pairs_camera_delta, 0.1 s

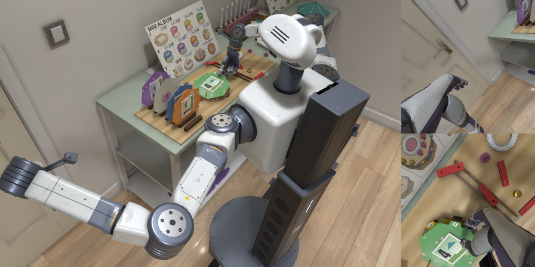R 102 -295 1483, -52 85 -3, 34 24 91, 17, tips 15 31 124, 24 63 125, 7 63 125, -10 40 66, -21 39 60. L -420 157 812, -1 69 72, 58 59 -55, 96, tips 15 12 123, 21 -106 124, 4 -106 125, -13 -107 122, -28 -104 102. Base. Camera 925, 1 -69 -72

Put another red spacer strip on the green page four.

R: position x=+2 y=+1 z=+6 rotation rx=+6.2 ry=+4.5 rz=-3.8 thumb thumb_x=+0 thumb_y=+0 thumb_z=+0 index index_x=+0 index_y=+0 index_z=+0 middle middle_x=+0 middle_y=+0 middle_z=+0 ring ring_x=+0 ring_y=+0 ring_z=-1 little little_x=+0 little_y=+0 little_z=+0 | L: position x=+0 y=+1 z=+0 | base forward=+0 left=+0 turn_left=+0.0
